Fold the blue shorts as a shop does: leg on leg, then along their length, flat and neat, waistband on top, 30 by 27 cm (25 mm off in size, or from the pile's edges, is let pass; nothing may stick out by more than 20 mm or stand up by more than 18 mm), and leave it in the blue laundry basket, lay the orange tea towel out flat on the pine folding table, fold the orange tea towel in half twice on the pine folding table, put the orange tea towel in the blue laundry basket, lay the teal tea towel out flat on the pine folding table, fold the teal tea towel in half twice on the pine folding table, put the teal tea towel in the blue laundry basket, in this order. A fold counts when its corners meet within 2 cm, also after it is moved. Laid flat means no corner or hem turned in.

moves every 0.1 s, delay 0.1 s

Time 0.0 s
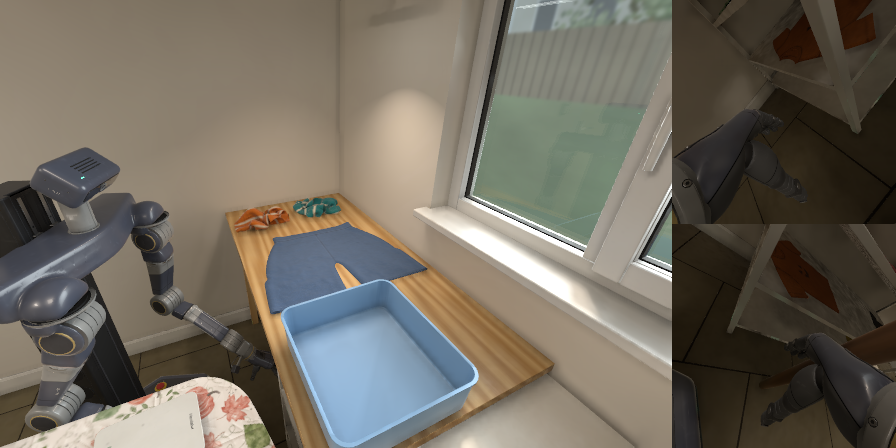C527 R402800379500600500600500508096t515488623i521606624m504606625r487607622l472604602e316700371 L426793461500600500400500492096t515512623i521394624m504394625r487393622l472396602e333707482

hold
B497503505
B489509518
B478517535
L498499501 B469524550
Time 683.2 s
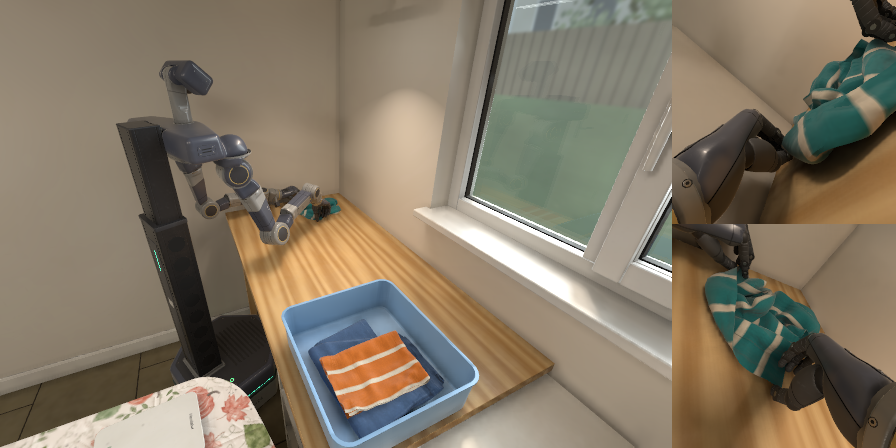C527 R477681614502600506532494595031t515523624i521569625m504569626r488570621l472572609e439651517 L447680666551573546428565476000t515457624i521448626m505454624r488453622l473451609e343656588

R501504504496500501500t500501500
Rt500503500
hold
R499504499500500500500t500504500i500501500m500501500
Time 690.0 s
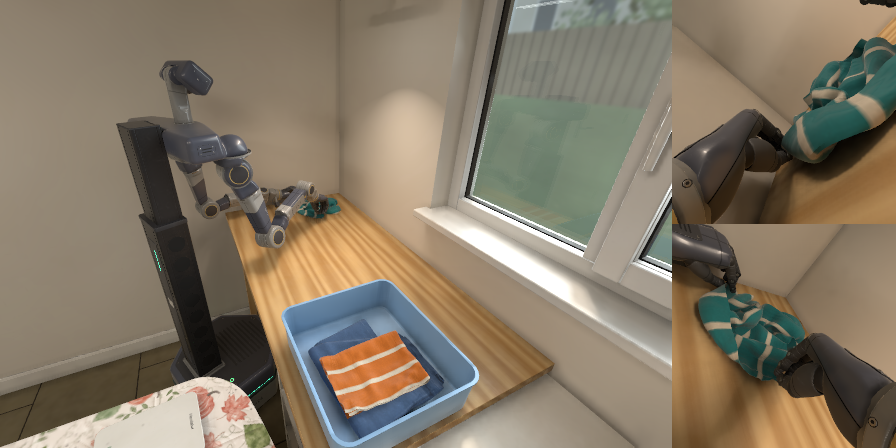C527 R475673613507599516539483590000t513545623i522551625m504550625r488551622l472553609e433653514 L448680666551573546428565476000t515457624i521448626m505454624r488453622l473451609e343656588

R498499499t500482502i501515502m499515502r499517501l499515501
R498500499501499500500t501475501i501525501m498525502r500521500l500524500
R497500500502499500500t500474500i500520500m500524500r501522500l501518500
R498500499502499499500i499515499m501515499r501513499l501510500
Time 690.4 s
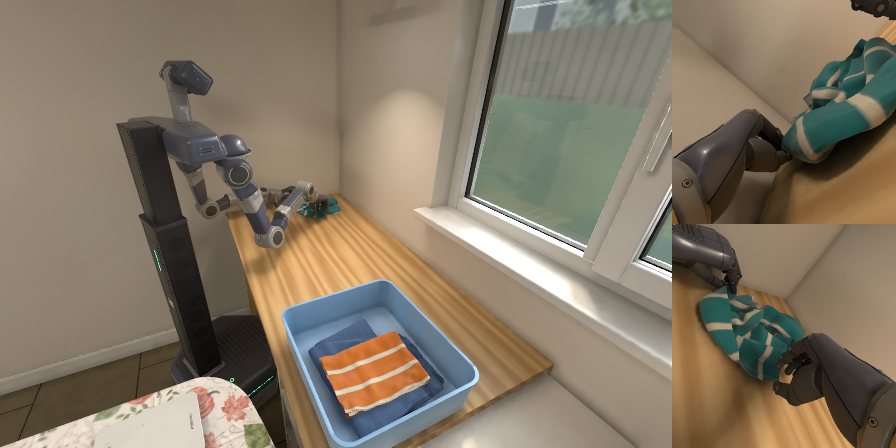C527 R475673613507598518538481590035t514523624i523572627m502573627r487571622l471574610e432654513 L448680666551573546428565476000t515457624i521448626m505454624r488453622l473451609e343656588

R498499499t500492500r500507499l501506499
R498499499501499499500i499503499
R497499500502499499500t501500500
Rm500499500
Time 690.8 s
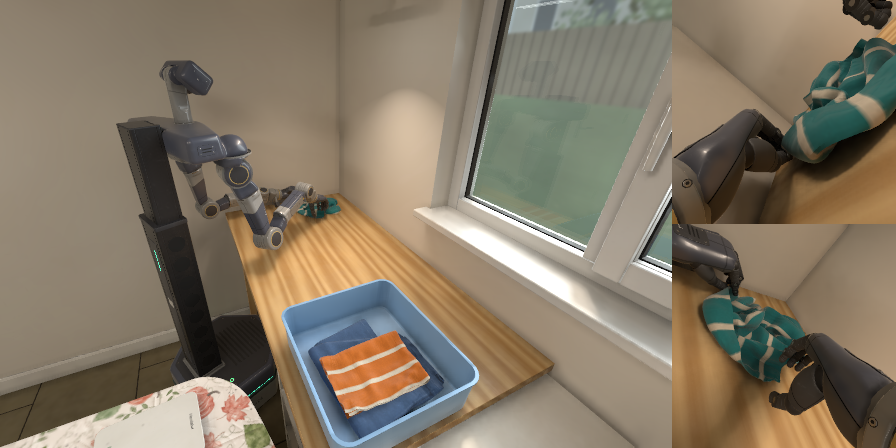C527 R474673613509598520536478591049t514515624i522578625m503579626r487578621l472580609e431654512 L448680666551573546428565476000t515457624i521448626m505454624r488453622l473451609e343656588

R497500499501499500500t501501500i499499500m501499499
R497500499502499500500
hold
hold
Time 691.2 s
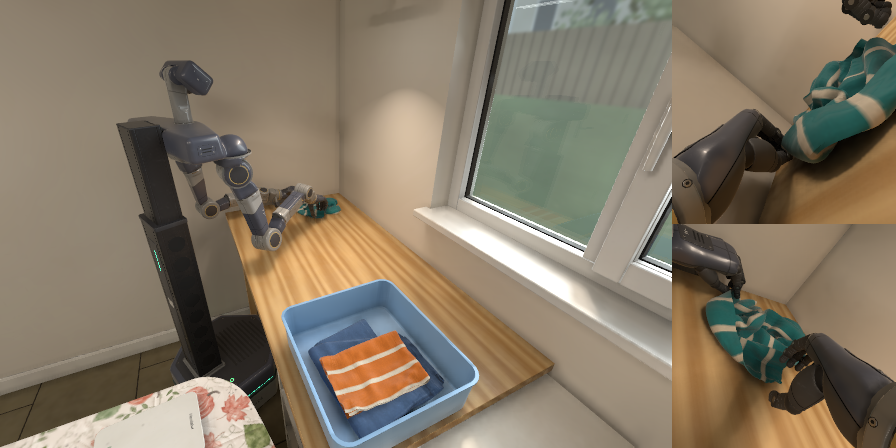C527 R473673613508597522536476590047t515516624i521577625m504578625r487578621l472580609e430655511 L448680666551573546428565476000t515457624i521448626m505454624r488453622l473451609e343656588

hold
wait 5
R502500502502498499500t500501500i500499500m500499500r500496500l500496500
R504500506504497498500t501507499i500496499
R506500507505497498500t500503500i500497500m500497500r500498500
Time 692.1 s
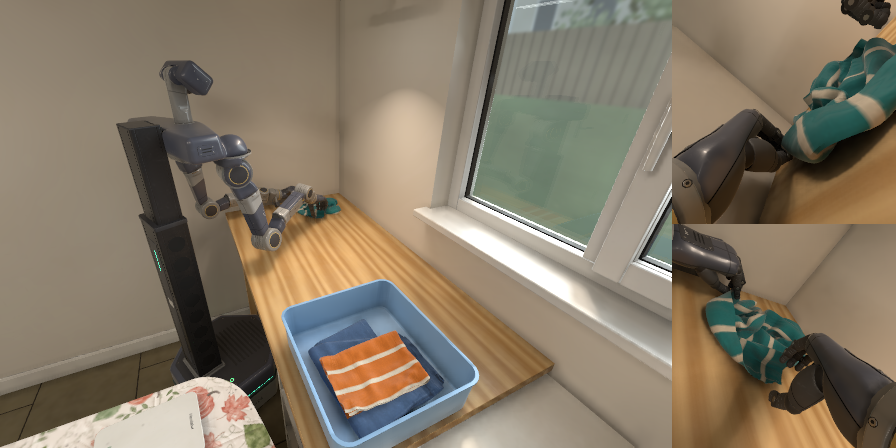C527 R474673614509597524534474591046t515516624i521577625m504577625r487576621l472578609e430654511 L448680666551573546428565476000t515457624i521448626m505454624r488453622l473451609e343656588

R506500506505497499500t500506500i500496500m500498500r500498500
R505501506504497499500t501515497i500492499m500496499
R504501507504498499500t500501500i500499500m500500501
R504502508503498499500t500496501m500499501
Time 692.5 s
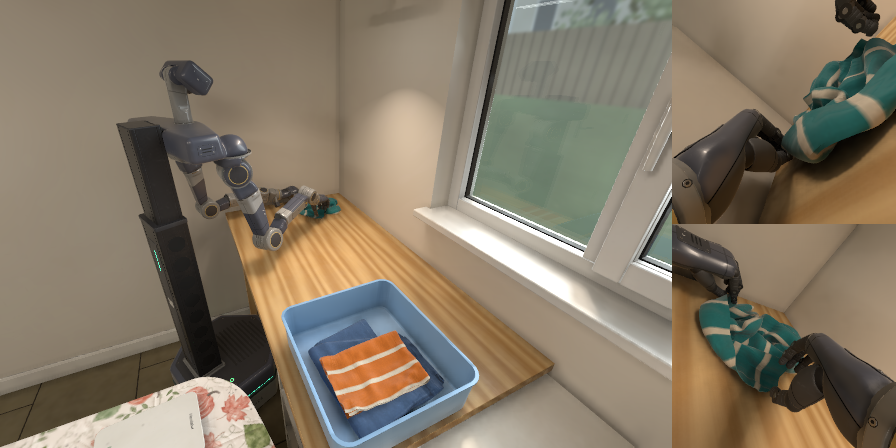C527 R477674618510595531529468590030t516528623i521570625m504574624r488574621l472576609e432654511 L448680666551573546428565476000t515457624i521448626m505454624r488453622l473451609e343656588

R504502508
R503502508501498500500
R502504508500498500500
R502505506
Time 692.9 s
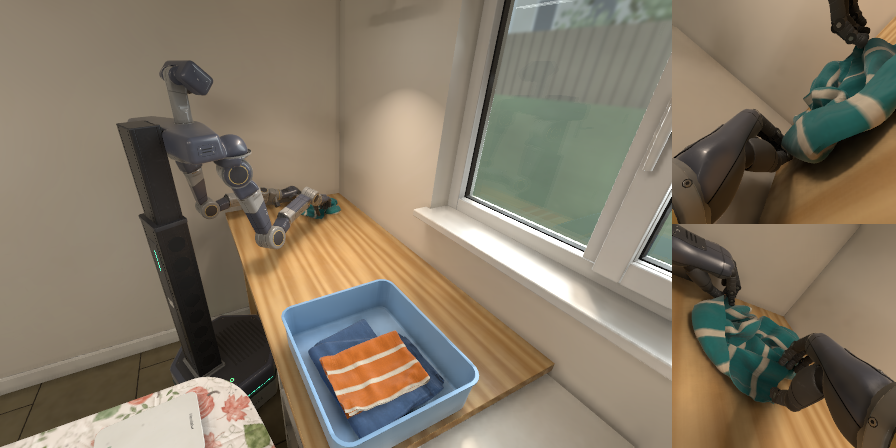C527 R479675622509594533526466590038t515521625i521573625m504574626r488574621l472576609e435653514 L448680666551573546428565476000t515457624i521448626m505454624r488453622l473451609e343656588

R501506504499499500500
R500508502498499500500
R500508501498499500500
R499505500499500501500
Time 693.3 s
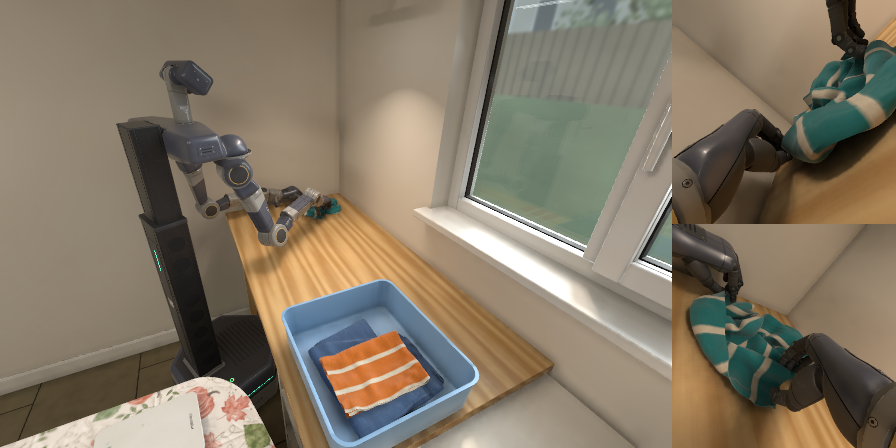C527 R479679624509595531525468591038t515520625i521573625m504574626r488574621l472576609e436652515 L448680666551573546428565476000t515457624i521448626m505454624r488453622l473451609e343656588

hold
hold
hold
hold
R500501500497500500500
